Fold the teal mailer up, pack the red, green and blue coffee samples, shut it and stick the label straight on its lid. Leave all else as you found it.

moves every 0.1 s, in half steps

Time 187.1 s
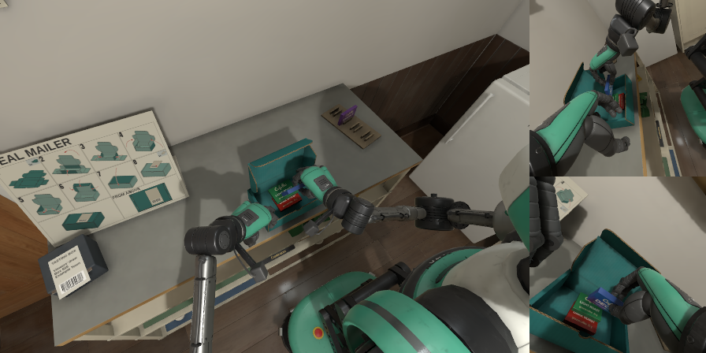C558 R527662341479590538456456579007t515533624i524556626m506556626r490543556l478542551e623669323 L500656305506600507435509424047t514484624i523422626m506422625r490460566l478461560e484631205

R498500501
R488508507509500505500
R477518516519500511500
R474530518527500514500
R477536519531500516500
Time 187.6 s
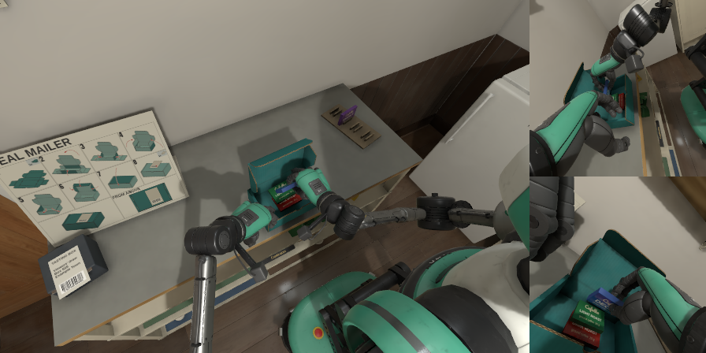C558 R522666344472582550460443572007t514533624i524556626m506556626r490543556l478542551e624669324 L500656305506600507435509424047t514484624i523422626m506422625r490460566l478461560e484631205

R484542512532500518500e525502508
R492544506532498518500
R500542503527498514500
R500540500519498511500
R500532500513500507500
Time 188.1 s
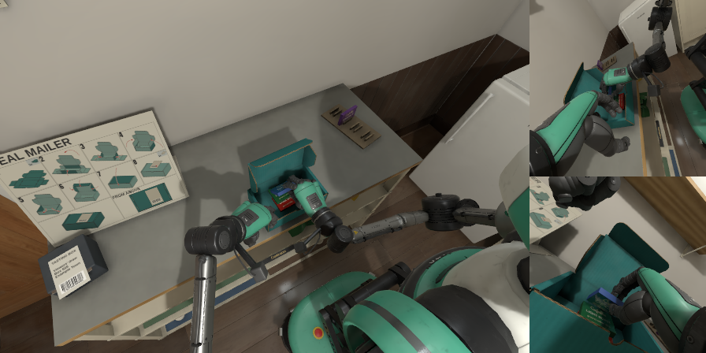C558 R520675347463565567469424556007t514533624i524556626m506556626r490543556l478542551e629670324 L500656305506600507435509424047t514484624i523422626m506422625r490460566l478461560e484631205

R500528500509500505500
R500518500
hold
hold
hold
